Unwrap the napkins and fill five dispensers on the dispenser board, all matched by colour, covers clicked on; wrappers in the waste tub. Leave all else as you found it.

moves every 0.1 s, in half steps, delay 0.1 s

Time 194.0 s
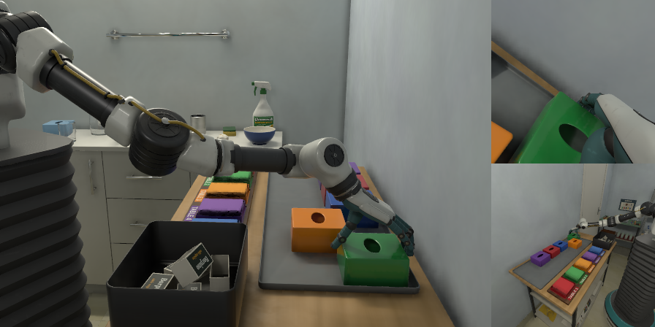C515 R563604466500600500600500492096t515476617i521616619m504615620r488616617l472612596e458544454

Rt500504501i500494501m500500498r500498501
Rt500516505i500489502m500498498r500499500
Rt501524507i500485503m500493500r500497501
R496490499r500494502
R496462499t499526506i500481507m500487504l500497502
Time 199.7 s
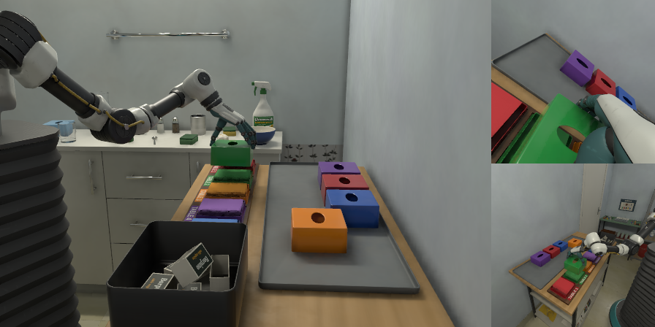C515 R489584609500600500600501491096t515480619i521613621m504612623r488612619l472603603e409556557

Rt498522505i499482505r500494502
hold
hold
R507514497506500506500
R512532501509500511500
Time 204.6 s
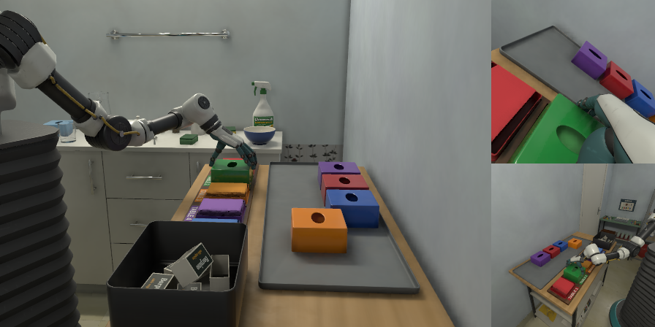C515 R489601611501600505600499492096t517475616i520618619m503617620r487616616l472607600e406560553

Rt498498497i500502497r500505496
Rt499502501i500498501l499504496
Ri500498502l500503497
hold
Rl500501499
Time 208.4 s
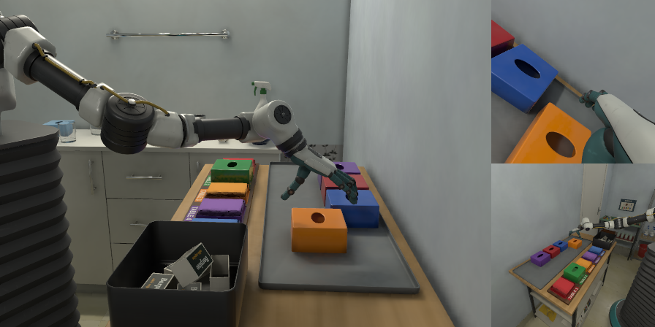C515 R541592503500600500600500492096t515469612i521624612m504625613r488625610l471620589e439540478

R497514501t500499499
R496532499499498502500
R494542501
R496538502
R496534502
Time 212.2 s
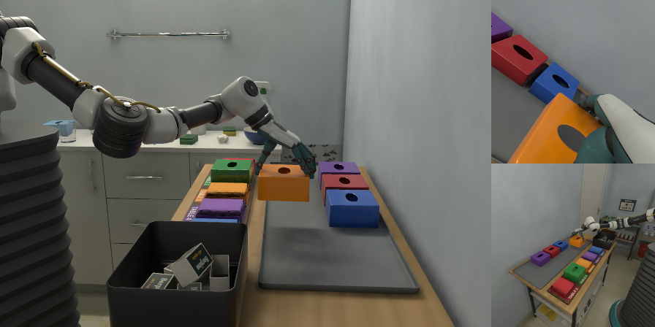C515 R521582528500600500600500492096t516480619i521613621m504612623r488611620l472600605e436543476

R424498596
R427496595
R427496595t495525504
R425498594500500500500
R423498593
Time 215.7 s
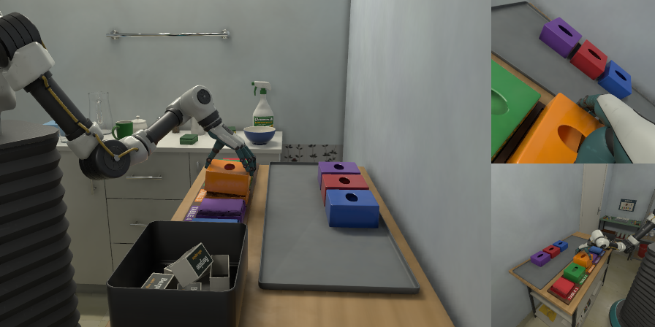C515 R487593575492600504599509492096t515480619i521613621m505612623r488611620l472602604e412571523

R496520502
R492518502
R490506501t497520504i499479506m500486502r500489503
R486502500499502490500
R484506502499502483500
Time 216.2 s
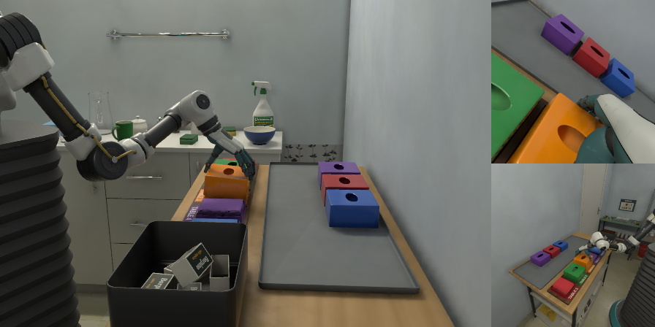C515 R487597575492600504599508492096t515480619i521613621m504612623r488611620l472602604e410572522

R487514501499500487500
R494516501
hold
hold
R497496501
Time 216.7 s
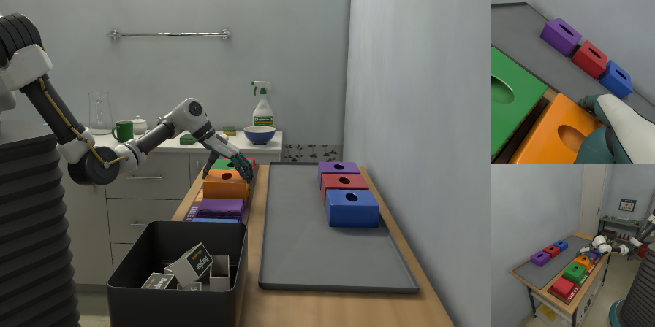C515 R485601575500600504600501492096t515480619i521613621m504612623r487611620l472602604e405575522

R497496501t496519504r501488503
hold
R497502501
R497510501
R497516501
R497520501
R496524499
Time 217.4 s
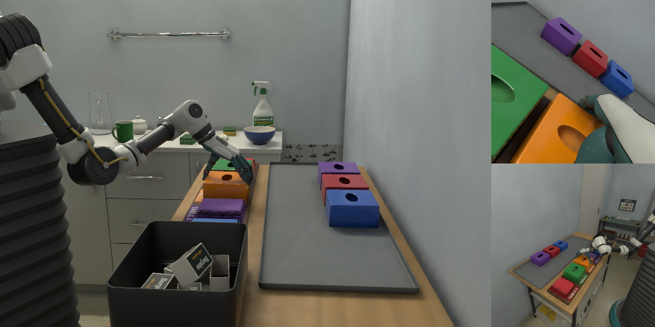C515 R486602576500600504600500491096t515479619i521612621m504611623r488611620l472602604e405575522

R497528498
Rt501529506m500488502r500495501
R496526499
R496512499
R497500501r500496501
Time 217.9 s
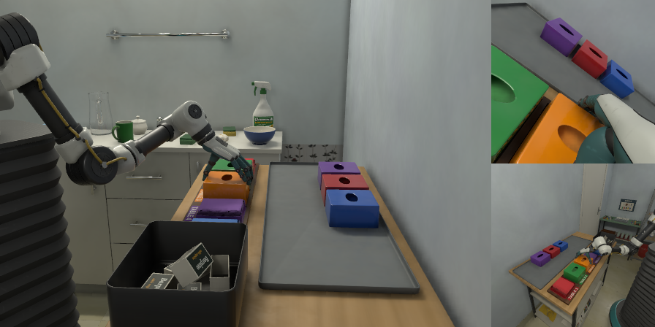C515 R486602576501600504600500492096t515479619i521613621m504611623r487611619l472602603e405575522

R498498499
hold
hold
hold
R497500501t498527505i500477507
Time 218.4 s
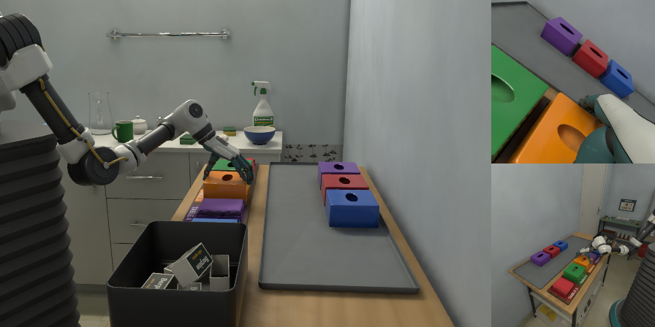C515 R485602575500600504600501492096t517481620i521614620m504612623r487612619l472602603e405575522

R497504501
R497516501
R497528501t497526505
R497536501
R498540499t500528505i500477507r500496501
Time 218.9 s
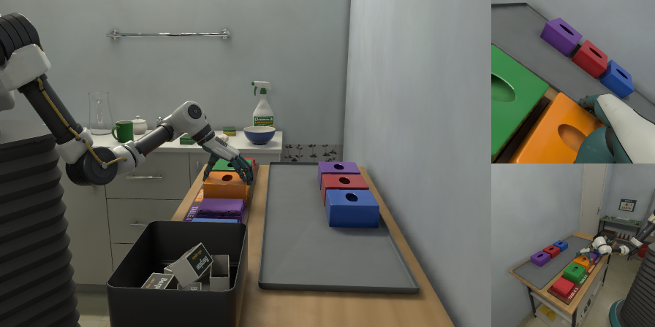C515 R485602576501600505600499491096t516480620i521614620m504612623r487612618l472602603e405575521

R498542499
R498538499
R497518501
R498498499
R498496499
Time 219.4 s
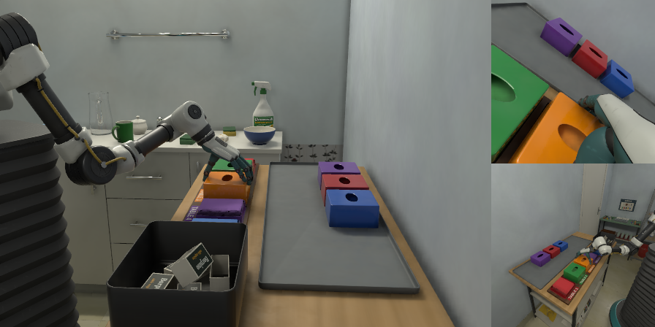C515 R485602576500600504600500491096t517481620i521615620m504613622r487613618l472602603e405575522

R497496501
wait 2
Rt501522505i500483506m500490502r500498501
Rt499507502i500494502m500496501r500499500
Rt500499499i500501499m500501499r500501499l500501500
Rt500497498i500503498m500503498r500503498l500502499
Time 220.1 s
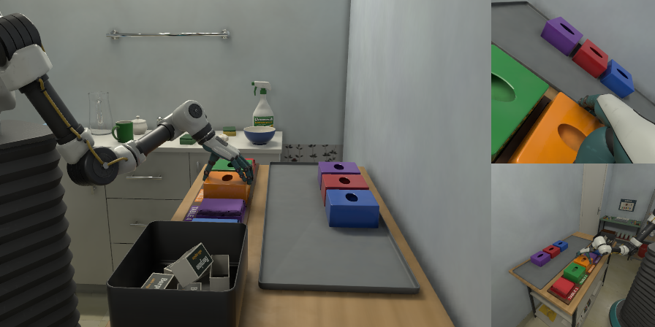C515 R485602576500600504600501492096t517481620i521616619m504614622r487614618l472602603e405575522

Rt499495497i500504497m500504497r500504497l500504497
Rt501488492i500511491m500511491r500509493l499515488
Rt499489492i500508493m500509492r500509494
Rt496495495i500504496m500506495
Rt498500499i500499500m500501499
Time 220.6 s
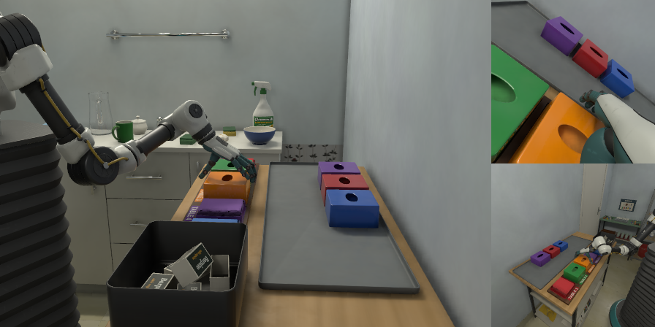C515 R485602576499600504600501491096t517468611i521626611m504624613r487623611l472613596e405575522

hold
R498492499i500499501l499504496
R504468498
R515442496498498499500
R549444487498494499500l499504496
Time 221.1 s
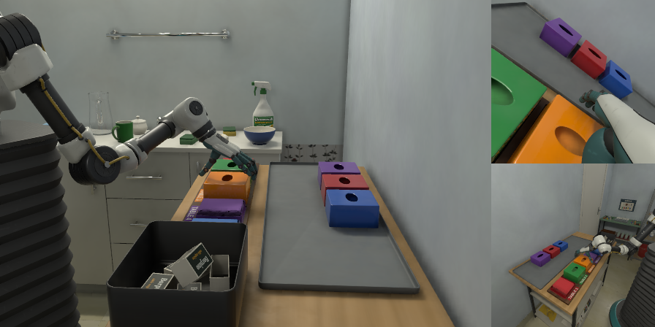C515 R486598575500600504600501491096t515469612i521624612m504625613r487625610l472616594e406575522

R582464478498490499500
R604482471498486499500
R609492470498486499500l499504496
R611496471498486499500
R604496474498488499500
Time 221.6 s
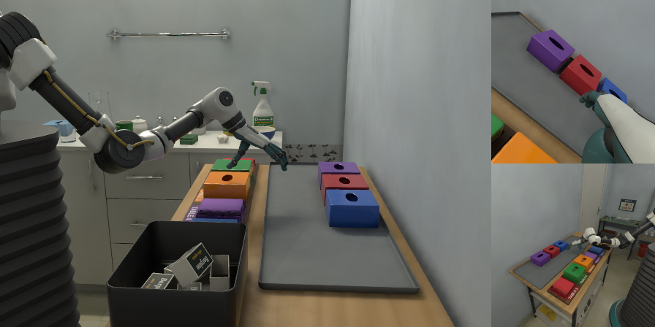C515 R510592569499600502600501502096t515469612i521624612m504625613r487625610l471619590e422565519

R590494476498488499500
R568496481498490499500
R536498490
R509498497
hold
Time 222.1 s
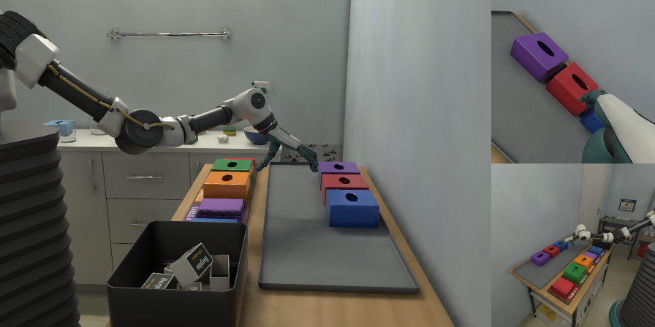C515 R528592564499600500600501510096t515469612i521624612m504625613r487625610l471621589e433554522

hold
R496496499
hold
B503498498
B510492492
B520483483
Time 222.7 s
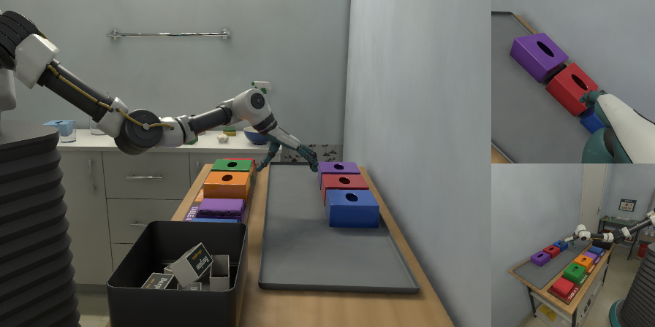C515 R528592564499600500600501509096t515469612i521624612m504625613r487625610l471621589e434554522

B530475475
B537469469
B541465466
B541465466
B537468468
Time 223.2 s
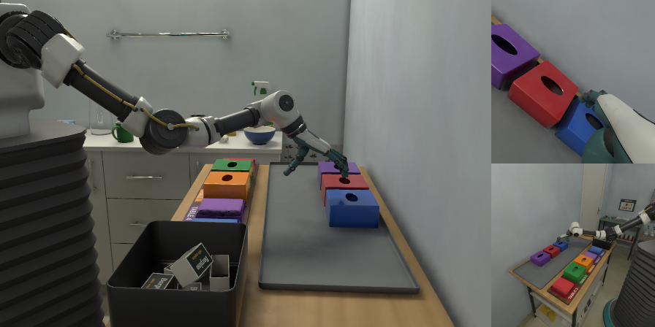C515 R550593551499600500600501500096t515469612i521624612m504625613r487625610l471621589e452554518

B530474474
B521481481
B511491490
hold
hold
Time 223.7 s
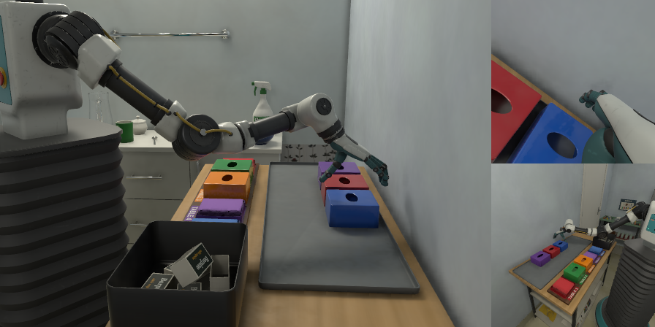C515 R569593537499600501600501492096t515469612i521624612m504625613r487625610l471621589e468555511

hold
hold
hold
hold
hold
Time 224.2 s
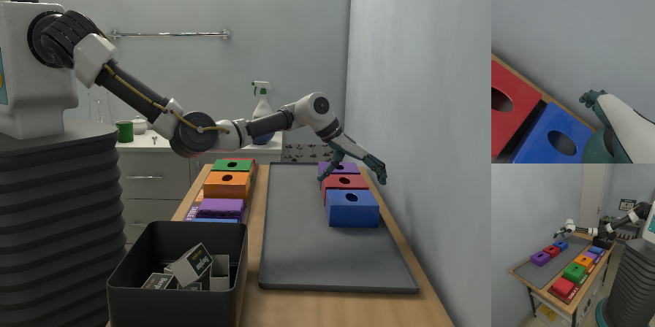C515 R568592537499600500600501492096t515469612i521624612m504625613r487625610l471621589e468554513

hold
R494512498t500499499i500501499m500501499r501501499
R495530497
R497540498498500499500
R498536499
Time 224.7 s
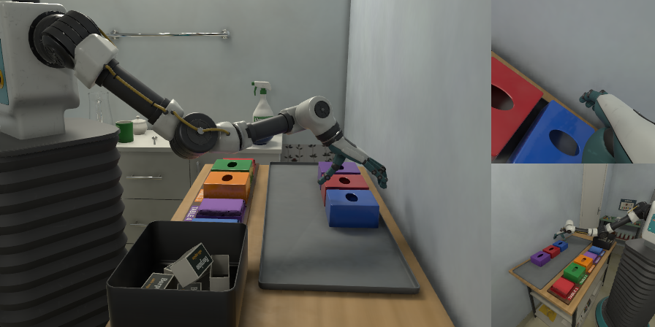C515 R568596537499600500600501492096t515468611i521625612m504625613r488625609l471621589e467555513

R497532501
R496526499
R496514499
hold
hold
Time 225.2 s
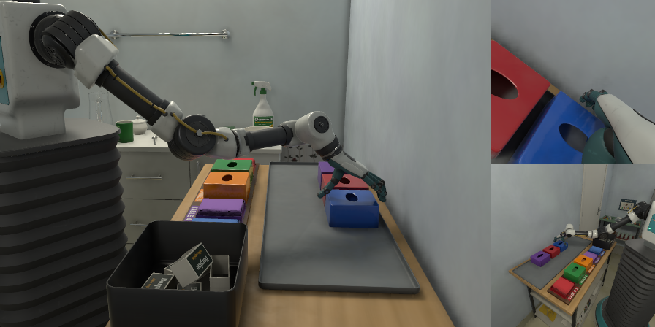C515 R568604537500600500600500492096t515468611i521625611m504626612r488626609l471621589e466556514

hold
Rt500507506i500487509m500488509r500487509l501489510
Rt500512508
Ri500487509m500488509r500487508l501489509
Rt500507504i500495503m500488506r500489506l501491506
Rt500502501i500497501m500499499r500499500l500497502
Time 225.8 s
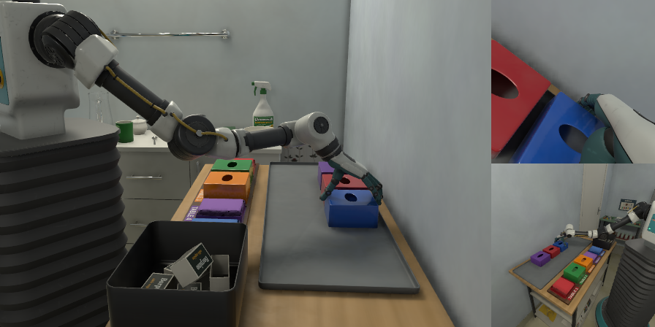C515 R568604537500600500600500492096t515476617i521615619m504615621r488614618l472610598e466556514

Rt500509503i500492502m500499498r500498500
R497498501t500521507i500487504m500497499r500497501
Rt500522507i500486504m500494501r500498501
R497478501t499523506i500480506m500487504r500497501l500498502
R497448501t499527506i500479507r500495501l500496503
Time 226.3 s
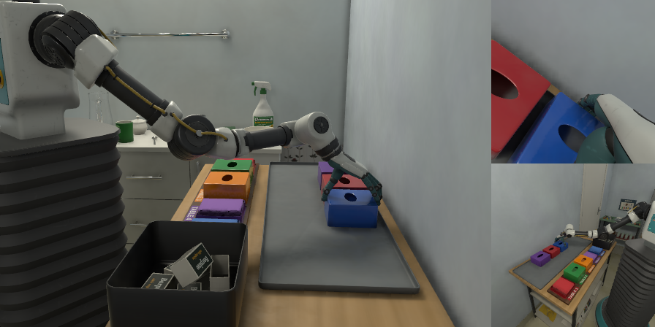C515 R568604537500600500600500492096t516479619i521613620m504612621r488612619l472607600e466556514

R497418498r500496501
R489404498r500497501
R470410494
R437430489
R409450485
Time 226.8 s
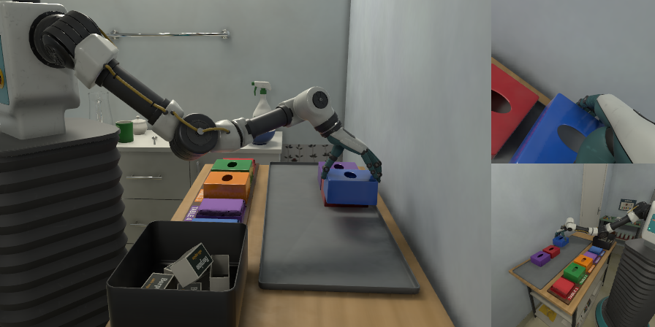C515 R566586537500600500600500492096t516480619i521613621m504612623r488612619l472603603e467555509

R391462483t497526505i499478506
R384470483502498501500
R382474481t496525505m501487502r501496501
R390476484
R410478488
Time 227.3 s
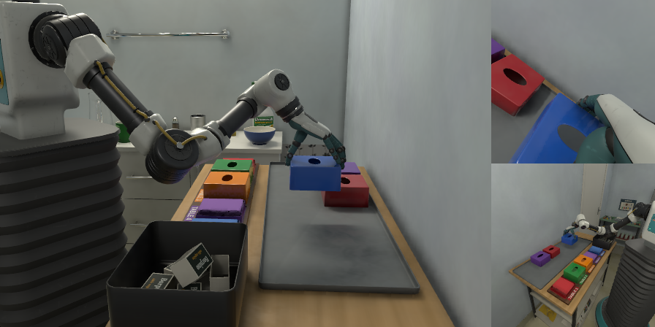C515 R540577532501600500600499493096t516481619i521613620m503612623r488612618l472603603e458560485

R436484491
R469492496
hold
R499498504500500500500
hold
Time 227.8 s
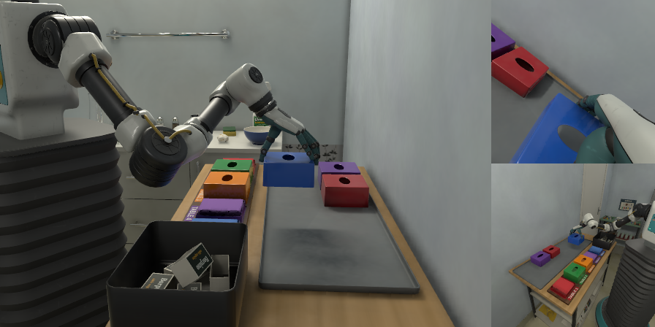C515 R526574530500600500600500493096t515480619i521613621m504612623r488612618l472603603e455556472

hold
B497501500
R499498502 B489503500
Rt496524505m501486503r500495502 B476508500
B462512499
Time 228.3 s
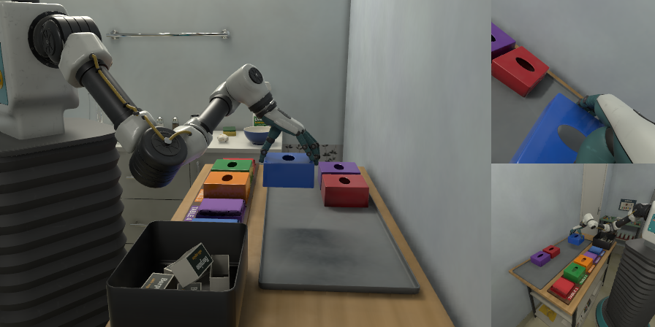C515 R526575530500600500600500493096t515480619i521613621m504612623r488612618l472603603e453556472

B450515499
Rt497524505r500494502 B443517499
B439519499
B440519499
B445517499
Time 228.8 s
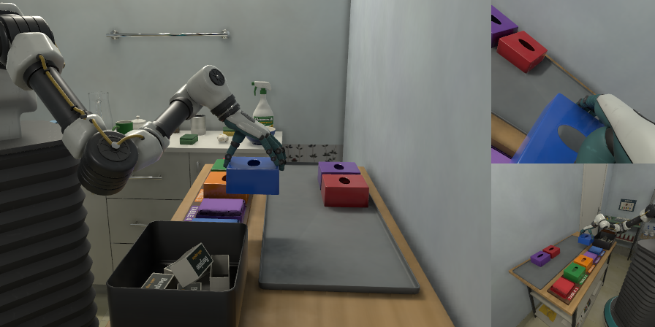C515 R501574517501600500600499493096t514480619i521613621m504612623r488612619l472603603e430555458

B452515500
B462512500
B474508500
Rt498523505r500493502
hold
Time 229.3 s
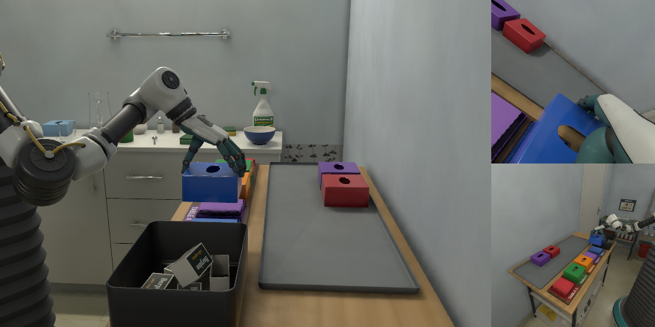C515 R479574505501600501600499492096t514480619i521613621m504612623r488612619l472603603e408556448

hold
hold
hold
hold
hold
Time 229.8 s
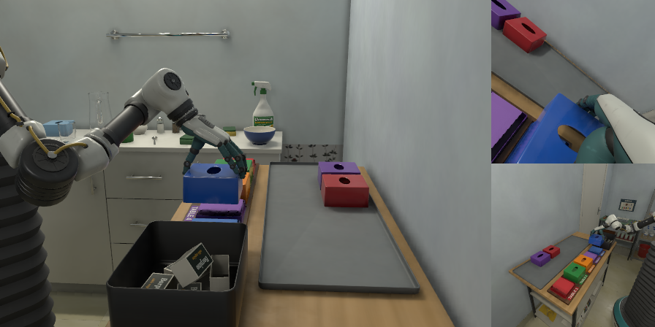C515 R481575506500600500600500492096t515480619i521613621m504612623r488612619l472603603e408556448

hold
hold
hold
hold
R504512498503500507500
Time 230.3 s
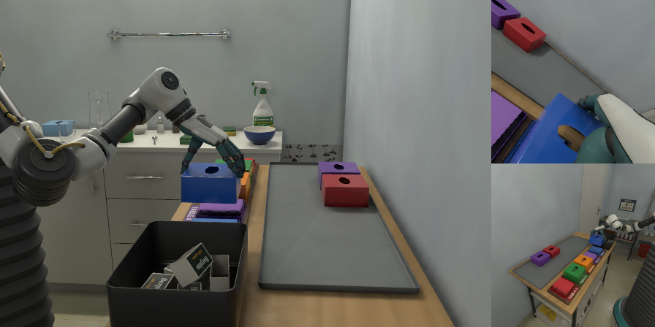C515 R480575505501600500600499492096t515480619i521613621m504612623r488612619l472603603e408556448

R508530496507500514500
R508556496506502513500
R504574498t498522504r501493502
R499574502
R498554503
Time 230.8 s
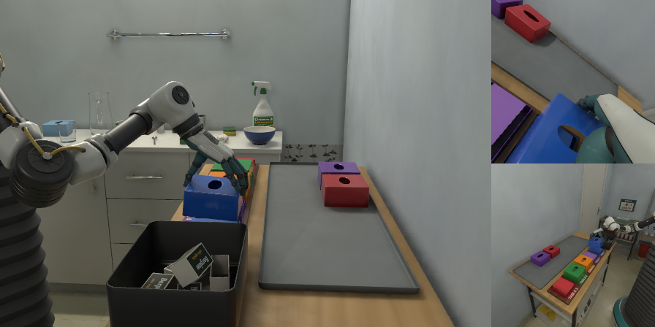C515 R481586504493600504599508492096t515480619i521613621m504612623r488612619l472603603e406558448

R496528502
hold
hold
hold
R499508502
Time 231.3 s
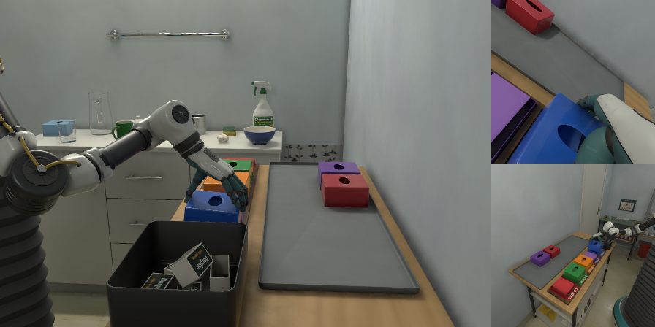C515 R481593505493600504599507492096t515481619i521613621m504612623r488612619l472603603e402562450

R499518502
R494518501
R490508501t496520504r500492503
R487504501498500492500
R486506503499500483500
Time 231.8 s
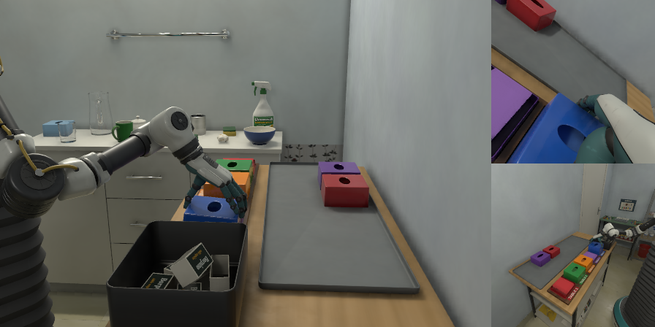C515 R480597504494600504599507492096t515480619i521613621m504612623r488612619l472603603e400564451

R489512502500500486500
R496514502r501491503
R501510503
hold
R499498502
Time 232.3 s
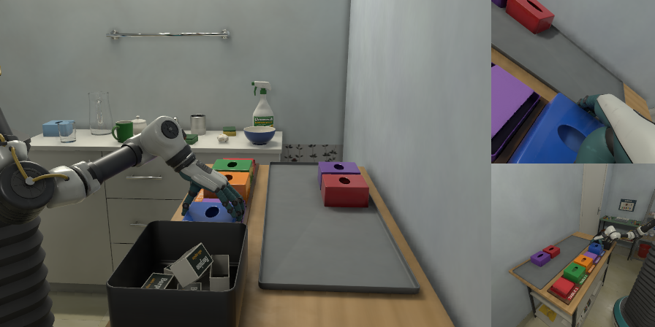C515 R479600505501600503600499492096t515480619i521613621m504612623r488612620l472603603e395567451

hold
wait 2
R499502502
R499510502
R499522502
R497528501
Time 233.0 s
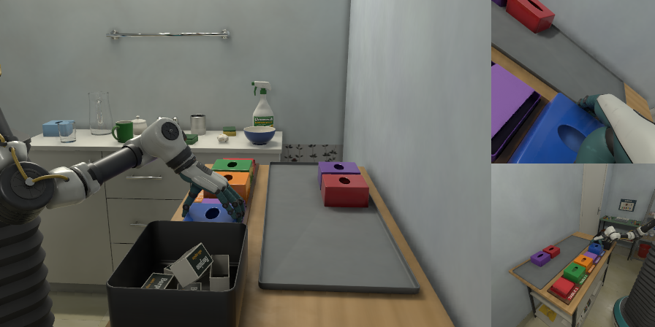C515 R479602505501600503600499492096t515480619i521613621m504612623r488612620l472603603e395567451

R496534499
R498540499t501528506m500488502r499494502
R498540499
R497536498
R497516498
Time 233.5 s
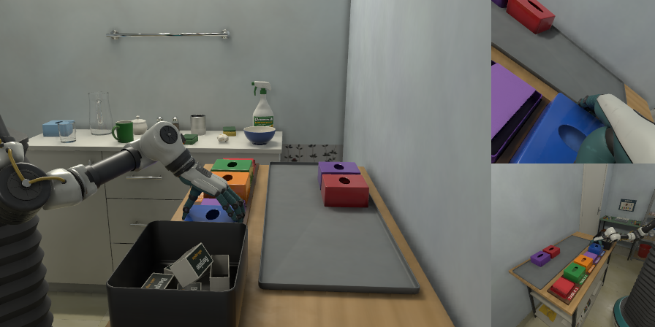C515 R479603505503600504600497492096t515480619i521613621m504612623r487612619l472603603e394568453

R497496498
R497494498
hold
R494496501
R496496502
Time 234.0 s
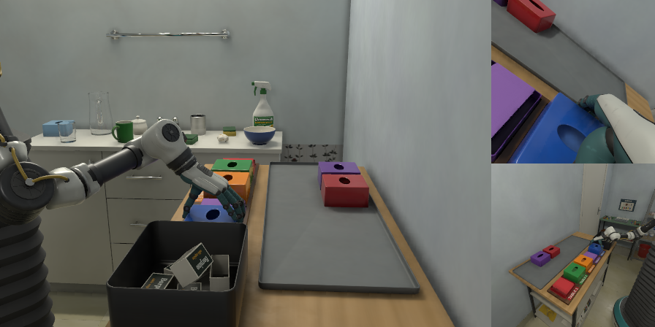C515 R479602505501600503600499492096t517480619i521613621m504612623r488612619l472603603e395567451

Rt497527505r500494502
Rt499523506i500483506m501490502r500495501
Rt499507502i500495502m500497501r500498501
Rt500499499i500501499m500501499r500501499l500501500
Rt500497498i500503498m500503498r500503498l500503498
Rt499495497i500504497m500505497r500504497l500504497
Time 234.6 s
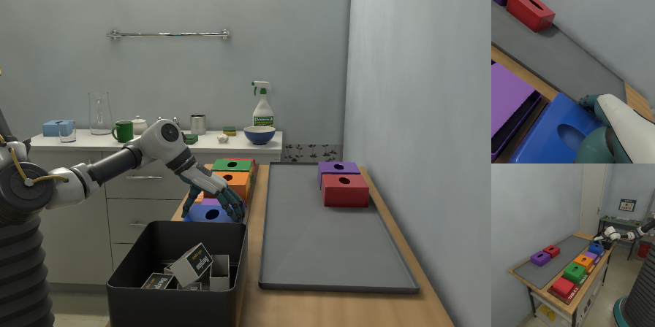C515 R479602505501600503600499492096t518479619i521615619m503614622r487613619l472603603e394567451

Rt501489492i500511491m500513490r500514489l499515488
Rt499491493i500508493m501510491r500511492
Rt495496496i500505496m501506495l499512490
Rt497500500m500500499r500501499
Ri500499501
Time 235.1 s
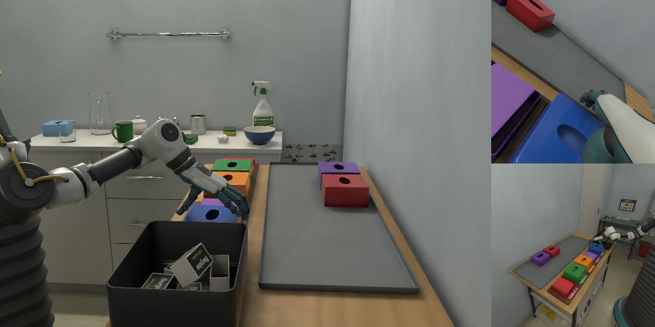C515 R479602505501600503600499492096t515468611i521625612m504625613r487626610l472615594e394567451

R499492502l499504496
R505468503i500499500
R517442507
R553444518497500501500l499504496
R585464531
